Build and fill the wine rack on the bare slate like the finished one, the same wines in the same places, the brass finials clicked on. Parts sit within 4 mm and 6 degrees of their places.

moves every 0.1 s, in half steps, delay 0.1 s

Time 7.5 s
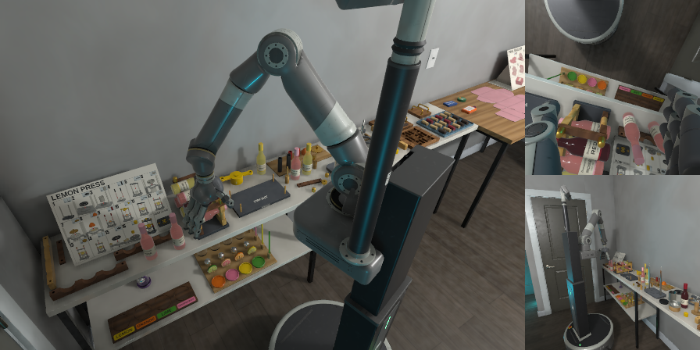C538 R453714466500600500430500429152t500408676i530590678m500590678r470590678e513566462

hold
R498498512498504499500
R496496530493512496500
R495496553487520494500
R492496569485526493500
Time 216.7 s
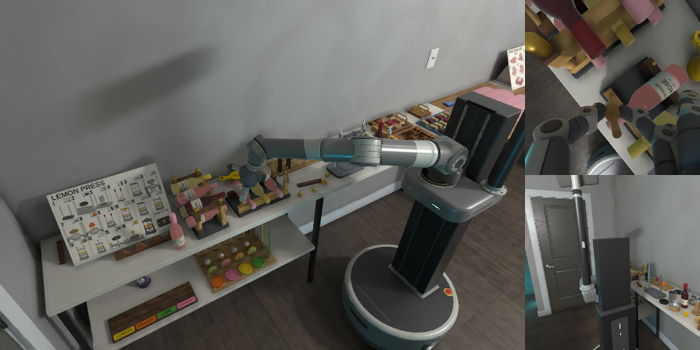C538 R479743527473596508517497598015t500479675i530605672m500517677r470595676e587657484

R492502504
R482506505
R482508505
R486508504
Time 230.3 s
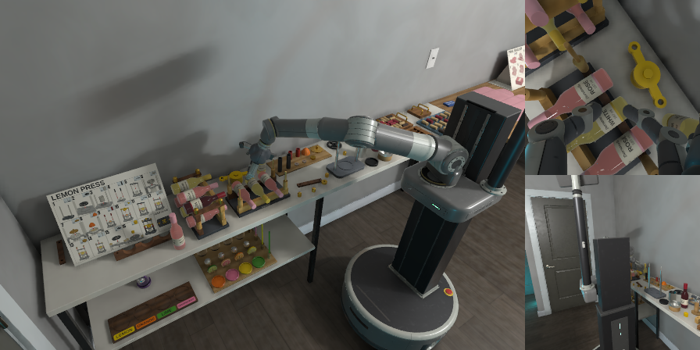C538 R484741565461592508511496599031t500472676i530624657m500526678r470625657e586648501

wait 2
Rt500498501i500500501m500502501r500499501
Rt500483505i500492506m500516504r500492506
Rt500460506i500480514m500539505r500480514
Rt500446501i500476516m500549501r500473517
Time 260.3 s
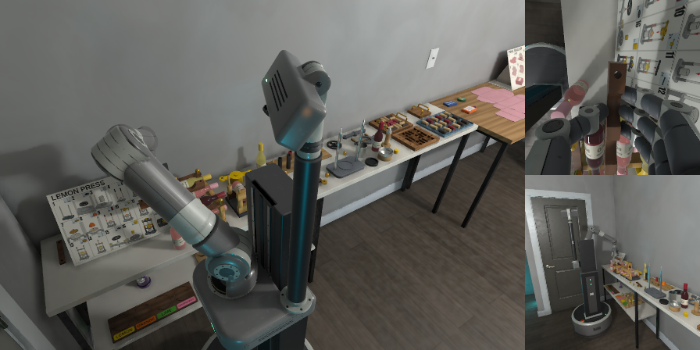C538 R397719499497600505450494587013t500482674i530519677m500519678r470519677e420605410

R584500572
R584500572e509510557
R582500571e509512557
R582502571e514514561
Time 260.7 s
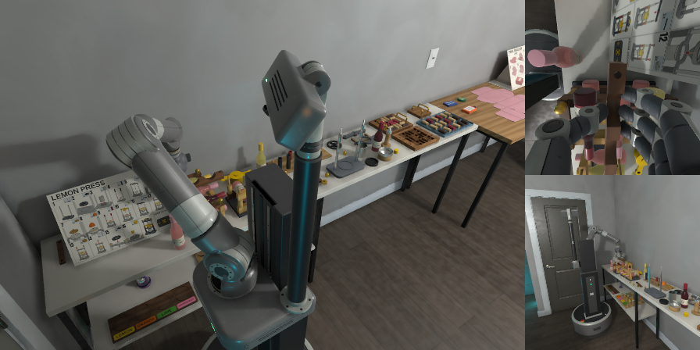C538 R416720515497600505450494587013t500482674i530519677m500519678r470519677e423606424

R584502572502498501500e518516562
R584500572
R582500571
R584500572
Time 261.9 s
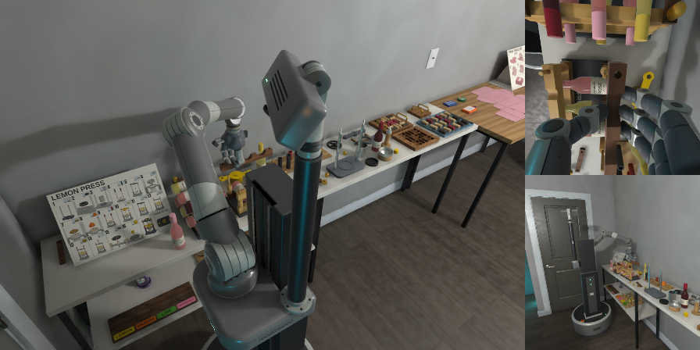C538 R470722561497600505449494586013t500482674i530519677m500519678r470519677e443624467

R499518502
hold
hold
hold
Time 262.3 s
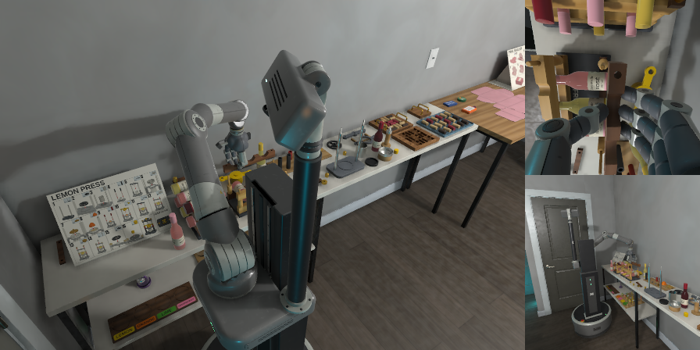C538 R471726563497600506449493586013t500482674i530519677m500519678r470519677e444626469

hold
hold
hold
R501498498
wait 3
R505502491502500501500
R509506480504500501500
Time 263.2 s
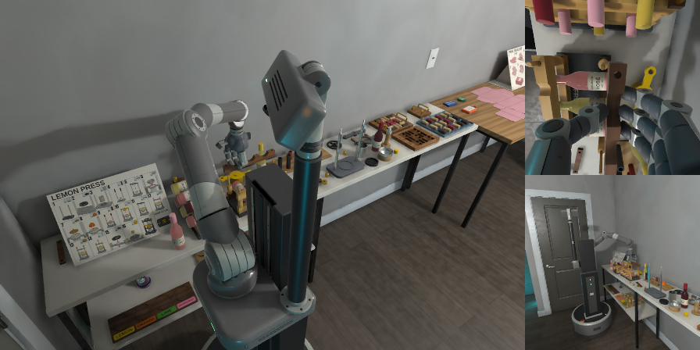C538 R471726562497600506449493586013t500482674i530519677m500519678r470519677e444625469

R509504478504498501500
R506504483
R502506492502500501500
R501508498
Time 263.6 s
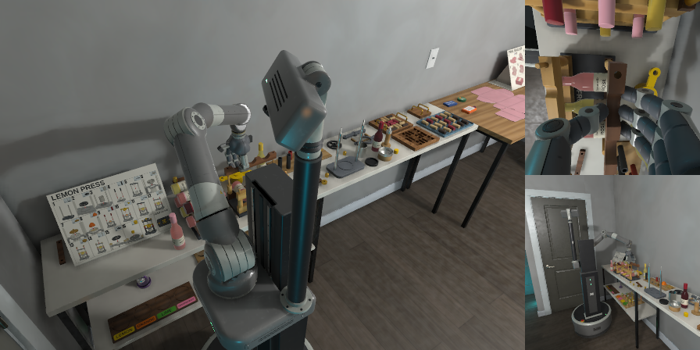C538 R473727558496600508449491585013t500482674i530519677m500519678r470519677e444622466

R500510500
R500514500
R500514500t500526488m500484494
R500512500
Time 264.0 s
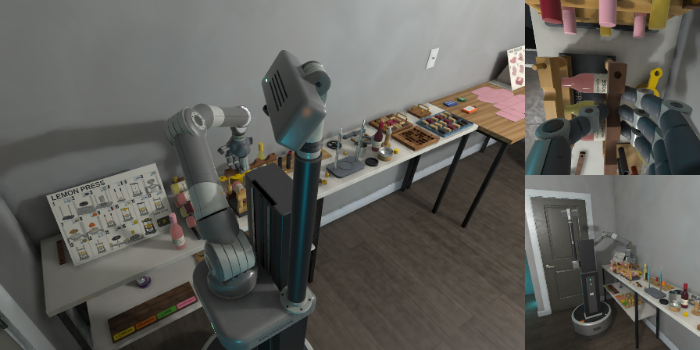C538 R473729558495600509449490586013t500482674i530519677m500519678r470519677e444623467

hold
hold
hold
R500516500
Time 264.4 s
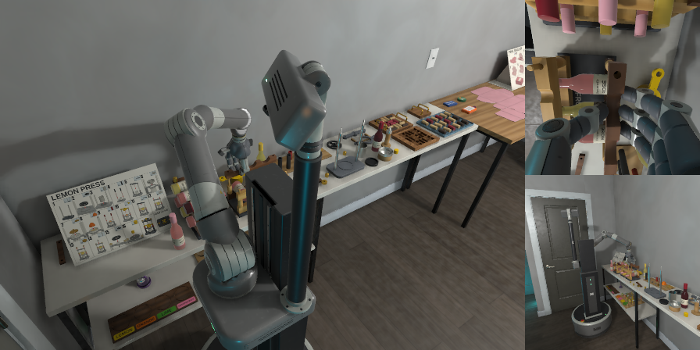C538 R473731558495600508449490586014t500482674i530519677m500519678r470519677e444624467

R500536500
R500546500
R503542499t500525488i500484494m500485494
R501532498
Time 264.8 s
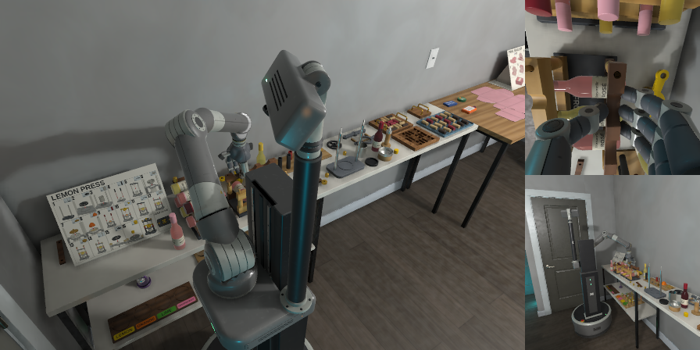C538 R473738558495600508449491586014t500482674i530519677m500519678r470519677e443626469

R501524498t500519492i500488496m500489496r500488496
R500512500t500507498i500496499m500496499r500496499
Rt500499500i500501500m500501500r500501500
Rt500498500i500502500m500502500r500502500
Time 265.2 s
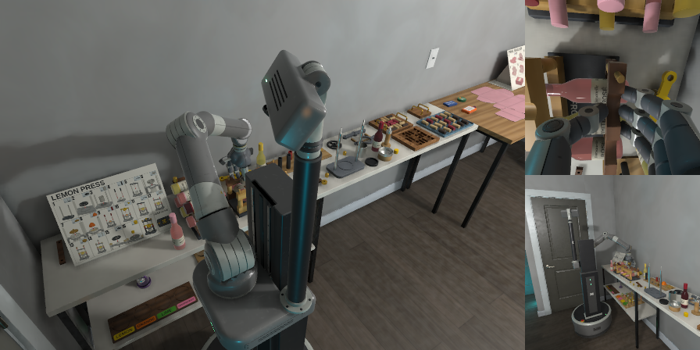C538 R473743558495600509449490586015t500481675i530520678m500520678r470519678e443628471

Rt500497500i500503500m500503500r500503500
Rt500497500i500503500m500503500r500503500
hold
Rt500497500m500502500
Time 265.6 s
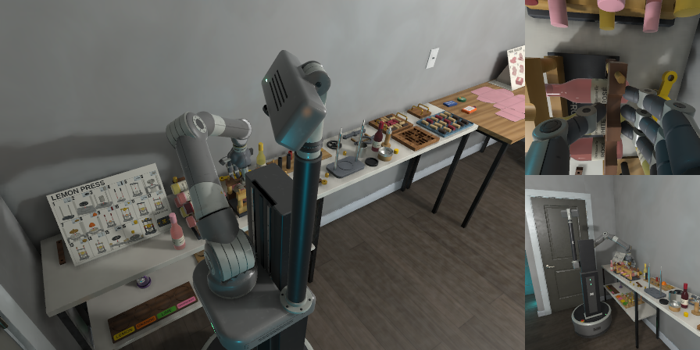C538 R473743558495600509449490586022t500477675i530523678m500523678r470523678e443629471

Rt500497500i500501500r500501500
Rt500497501i500501500m500501500r500501500
R500494500t500497501r500501500
R500474500
R498448499r500501500e495482484
R495426496
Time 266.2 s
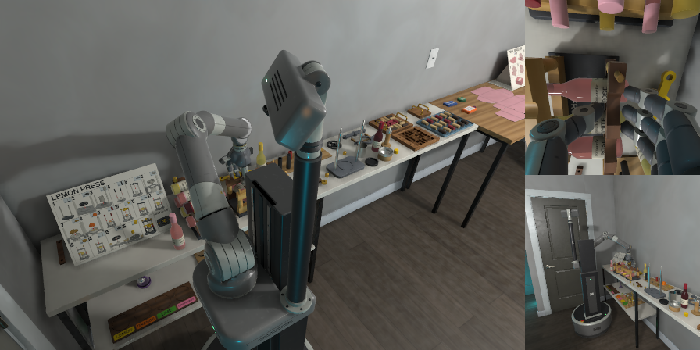C538 R473741558495600509449490586027t500474676i530524678m500524678r470524678e443627470

R485420489t500495500i500504500m500504500r500504500
R457442469497498501500t500487500i500513500m500513500r500512500
R429472447496496501500t500480500i500520500m500520500r500520500
R412484440496496501500t500475500i500525500m500525500r500525500
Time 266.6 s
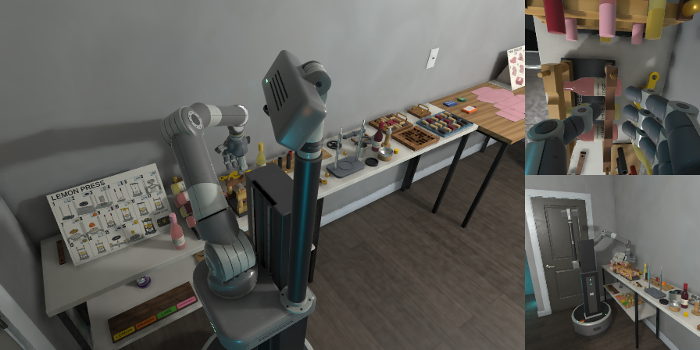C538 R467725553495600508448490585043t500466676i530532678m500532678r470532678e440618459

R413484438496496501500t500473500i500526500m500526500r500527500
R417484439495496503500t500472500i500527500m500527500r500527500
R415486439495496503500t500473500i500524500m500527500r500527500e470476444
R415486439495496503500t500477500i500520500m500524499r500524499e472480445
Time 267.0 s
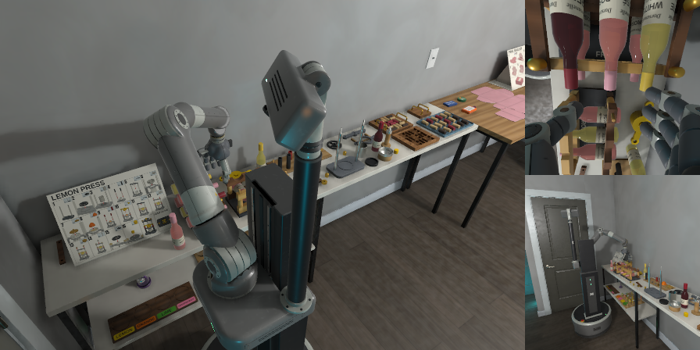C538 R450722542494600506446491584099t500439677i530561679m500561679r470561679e435612449

R412486440t500485500i500515500m500515499r500515499
R416484441497496501500t500489499i500510499
R415484439495494503500t500492499
R413484438495496503500t500495499
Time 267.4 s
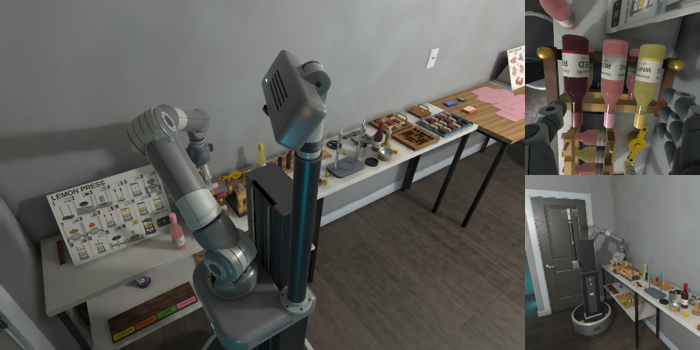C538 R430719528492600504444492582145t500416677i530583678m500584678r470585678e430607436

R414486441495496503500t500499500
R414486441
R414488441496496501500e485494455
R415490439495494503500e484496459
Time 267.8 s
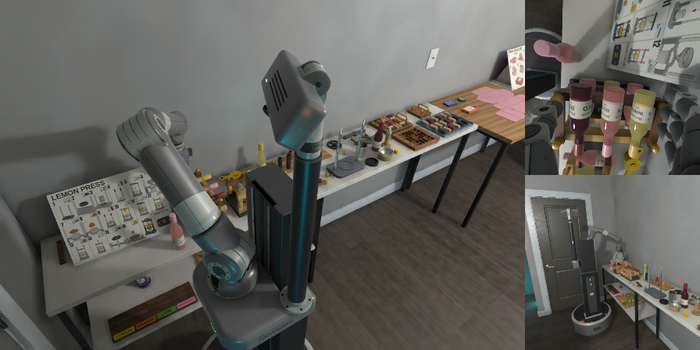C538 R411715515491600501442494581149t500413676i530585678m500585678r470585678e428604425

R415492439
R414496441497496503500
R415500439495496503500
R415502439495496503500
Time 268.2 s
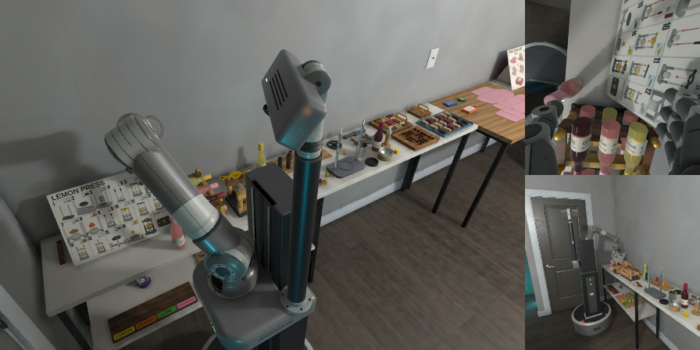C538 R390714499489599498439495579149t500413676i530585678m500585678r470585678e424603415

R412506440497496501500
R412508440497496501500
R414510441497496503500
R417514439495496503500e472520476
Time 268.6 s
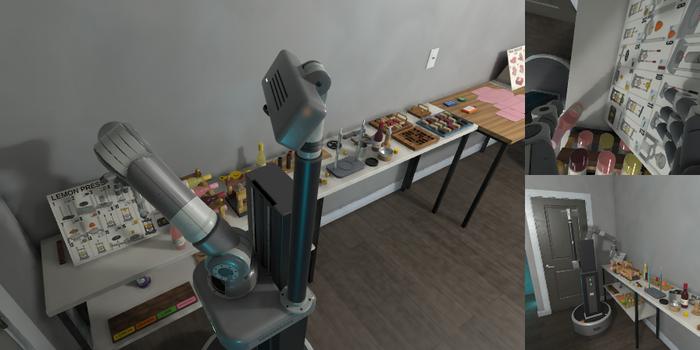C538 R372715488489599496437496577149t500413676i530585678m500585678r470585678e420605410

R415516439495496503500e468524475
R415516439497496503500e469524477
R416514441497496503500
R414514441497496503500
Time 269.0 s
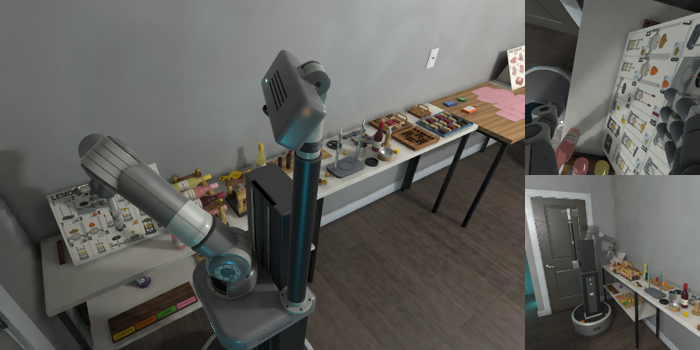C538 R353718474488599492435498576149t500413676i530585678m500585678r470585678e413610405

R414516441497496503500
R415516439497496503500
R416516441497496503500
R415516439497496503500
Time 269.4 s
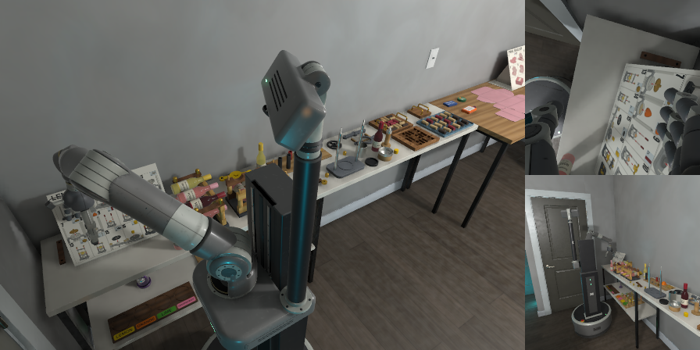C538 R334722461487599490432499574149t500413676i530585678m500585678r470585678e406616401

R415518439497496503500
R420532442497496503500e462550488
R429550452497496501500e459558491
R447574464497496501500e463556496
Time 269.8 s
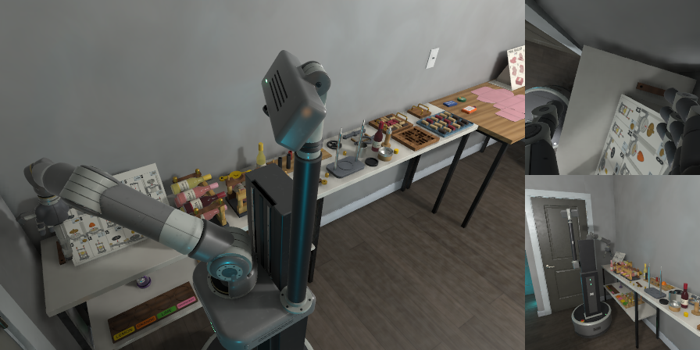C538 R316726447486598487430500572149t500413676i530585678m500585678r470585678e398626398

R466588476e468552500
R484590491e476546503
R496582499e482538505
R501560504e488526505
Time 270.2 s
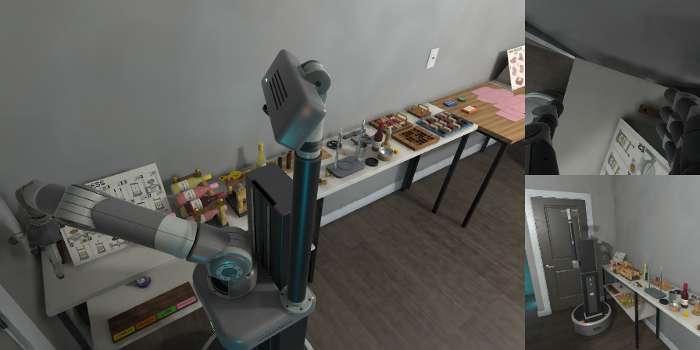C538 R307747441487598485429501570149t500413676i530585678m500585678r470585678e390641399

R501538503e493516502
R502518501
R502506501
hold
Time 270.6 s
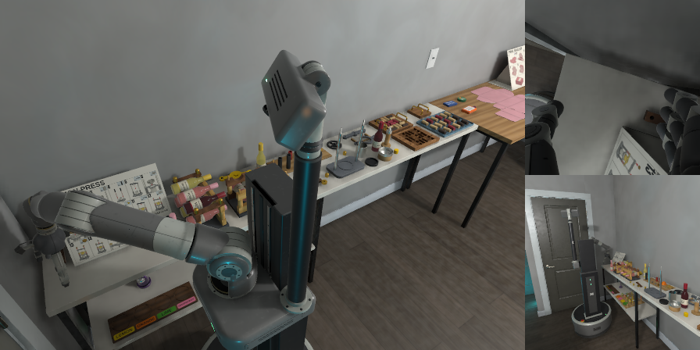C538 R307754441486598485429500570149t500413676i530585678m500585678r470585678e388643399

hold
R500520500
R500538500499500502500
R499540502
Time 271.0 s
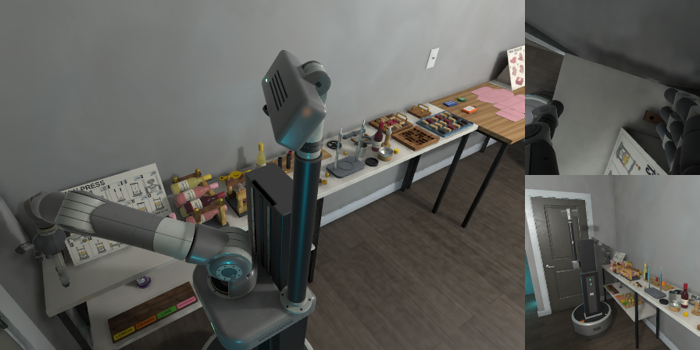C538 R307756442486598485429500570149t500413676i530585678m500585678r470585678e388644399

R501530503
R502524501500502500500
R500520500
hold
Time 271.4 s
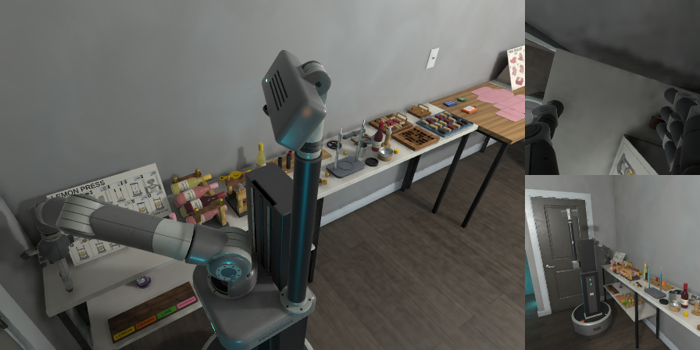C538 R307763442485598485429500571149t500413676i530585678m500585678r470585678e387648400

R501506496
R506504483r500498501
R511504466r500497501
R515502454r500495502
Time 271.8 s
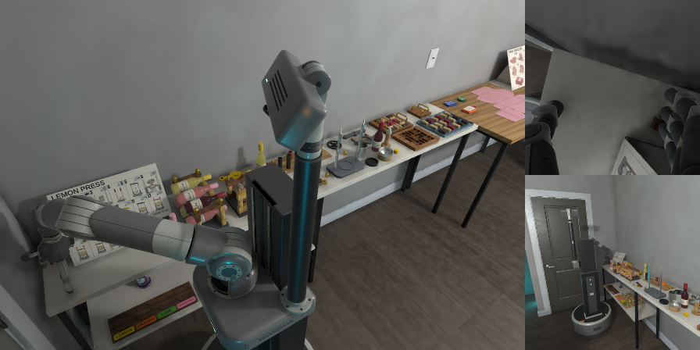C538 R307764441484598486430499571148t500413676i530585678m500585678r470588677e387647399

R518502451
R515502452r500495502
R515502454r500495502
R515502452r500494502e508488469
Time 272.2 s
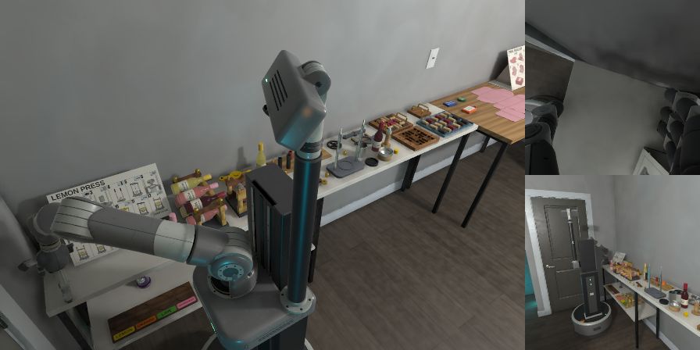C538 R311764430484598486430499571149t500413676i530585678m500585678r470588677e389642391

R515502454e508490469
R514502458r500494502
R511500466r500493502
R506484481
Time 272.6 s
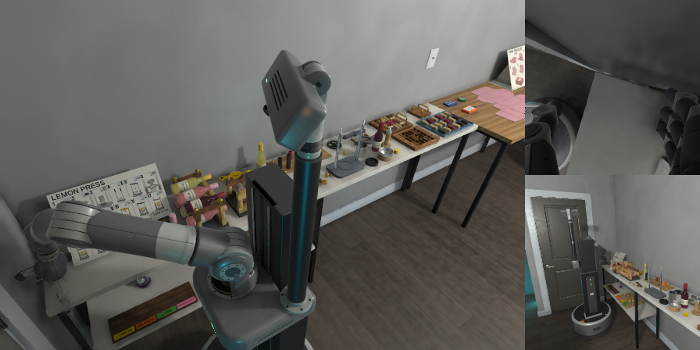C538 R313764421484598486430499571149t500413676i530585678m500585678r470587678e391640386

R502470492r500494502
R500466500r500500501
R499472502r500504499
R500484500
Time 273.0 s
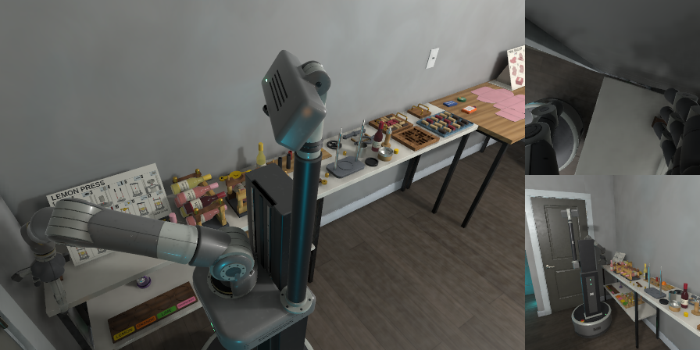C538 R314759419485598486430499571149t500413676i530585678m500585678r470581680e393636384

R500494500
hold
hold
R503496503501490498500
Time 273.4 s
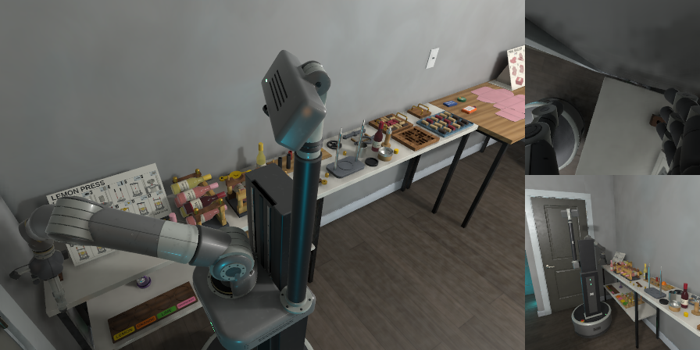C538 R314757419485598485429500571148t500413676i530585678m500585678r470584678e394635384

R508492507503482497500
R513488511506474496500
R518484510508468494500
R517482512508466494500
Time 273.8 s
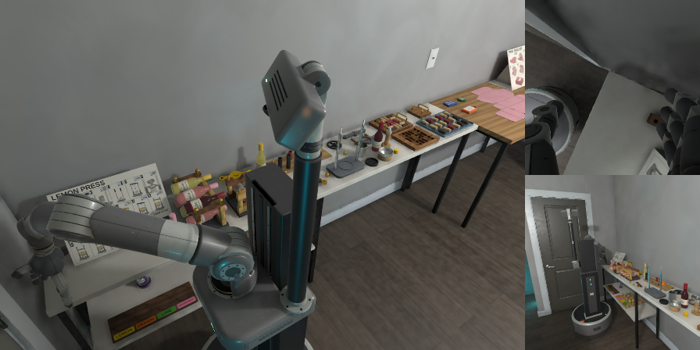C538 R317755421490599486419500559148t500413676i530585678m500585678r470584678e394634385

R518484510508464494500
R517486512508464496500
R517484512508466496500
R517484512509466497500
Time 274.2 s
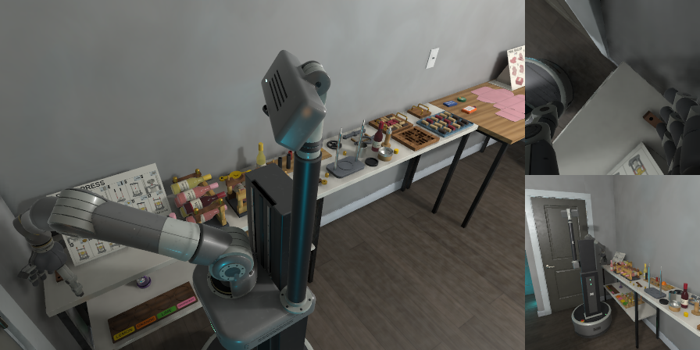C538 R320751423496599491406500535148t500413676i530585678m500585678r470585678e396631387

R518484510509464497500
R514486509509464499500e509488492
R510488508507466498500
R506492506505464497500
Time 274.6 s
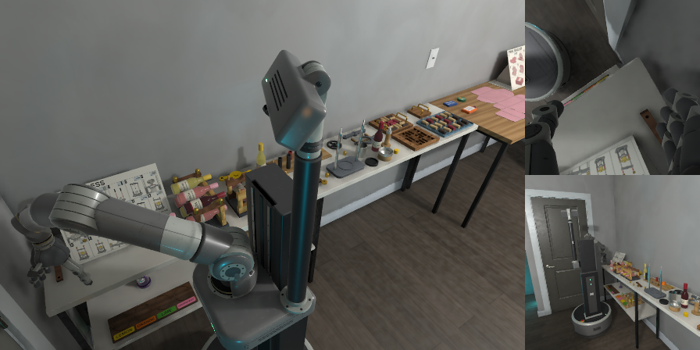C538 R324748426499600497400499508148t500413676i530585678m500585678r470585678e398628386

R504492506504464499500
R503494505504464501500
R499496504502464501500
R497500503502464501500
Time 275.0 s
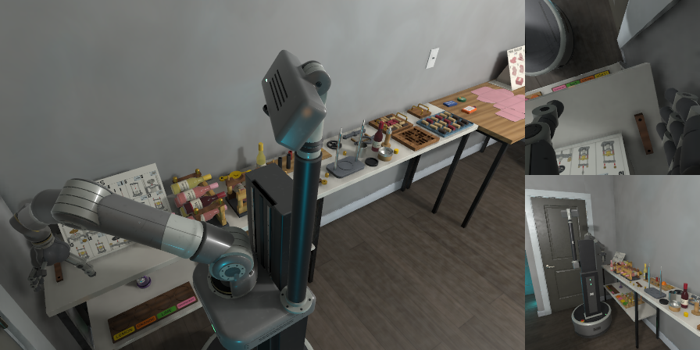C538 R325747427500600499402500479148t500413676i530585678m500585678r470585678e399626388

R495500503500464500500
R494498500500466500500
R493498502500464500500
R491500501500464500500
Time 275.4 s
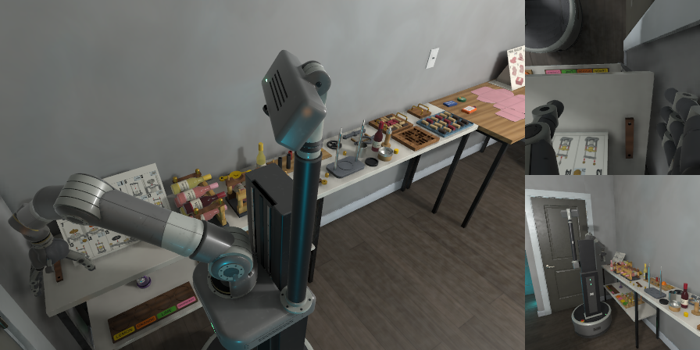C538 R323747427500600500413500450148t500413676i530585678m500585678r470585678e399625392

R493500502500464500500
R494500500500464500500
R494498500500464500500
R494500500500464500500
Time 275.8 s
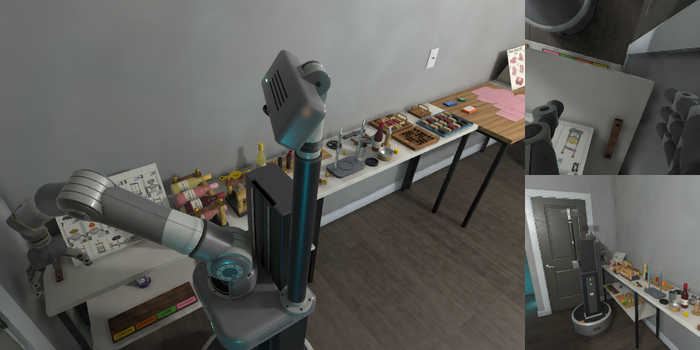C538 R322747427500600500431500428148t500413676i530585678m500585678r470585678e399625396

R493500502500466500500
R495500503500466500500
R494500500500464500500
R493500502500464500500e498502506
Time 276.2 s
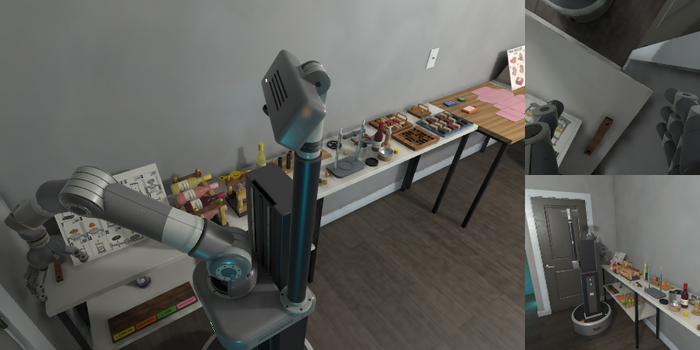C538 R320747428500600500454500411148t500413676i530585678m500585678r470585678e399625399

R493500502500464500500
R494500500500464500500
R494500500500464500500
R493500502500464500500
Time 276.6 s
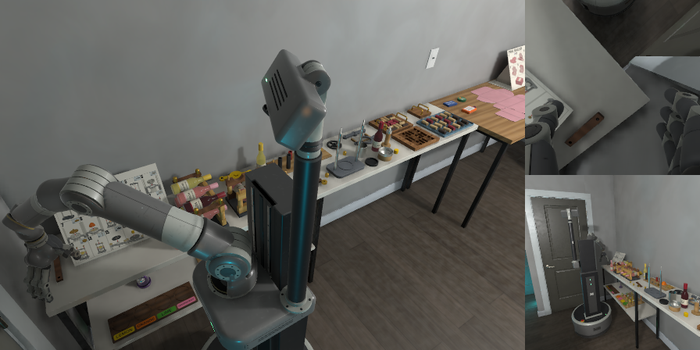C538 R319747428500600500477500403148t500413676i530585678m500585678r470585678e398626400

R493500502500464500500
R493500502499464502500
R492500504499464502500
R486500510500464500500
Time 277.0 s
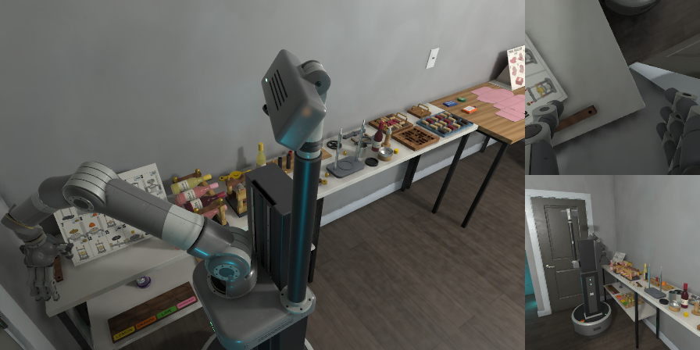C538 R317747428500600500505500400148t500413676i530585678m500585678r470585678e398626404

R480502517500464500500
R469506532500464500500
R456506545498466499500
R445512560498468499500
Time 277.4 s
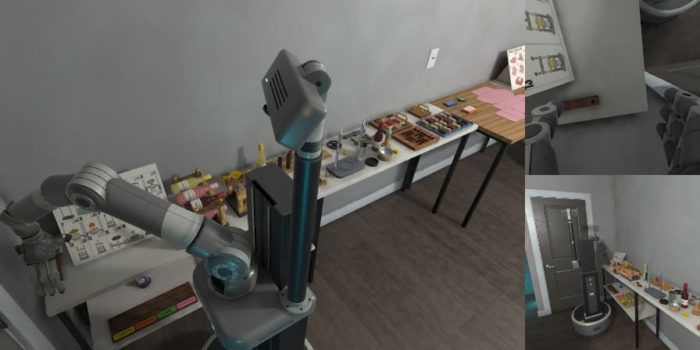C538 R312747434500600500533500406148t500413676i530585678m500585678r470585678e396630409

R440518569498470499500
R447530567500480500500
R458540558499490502500
R474536542499496502500
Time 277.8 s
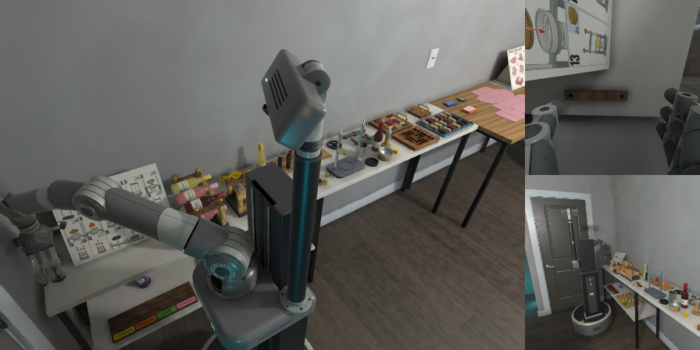C538 R300753448502600499550498413148t500413676i530585678m500585678r470585678e389649419

R484526529501498503500
R491512514
R497504503
hold
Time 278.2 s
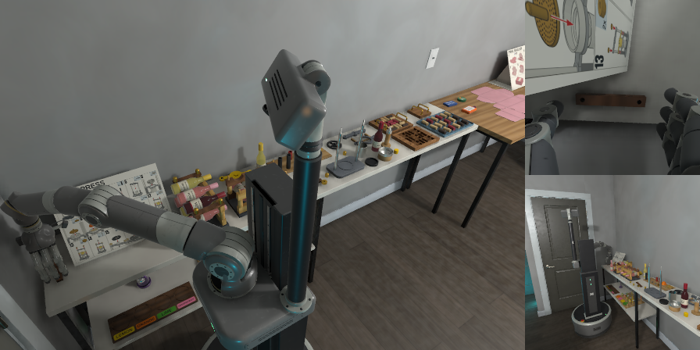C538 R297757453501600499552498414148t500413676i530585678m500585678r470585678e386661424

hold
R496514499
R495530496
R497538497
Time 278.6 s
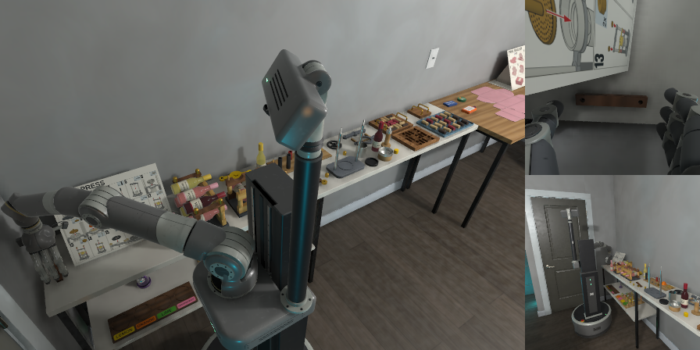C538 R297760453501600499551499414148t500413676i530585678m500585678r470585678e386662424

R498536499
R500528500
R500522500
hold
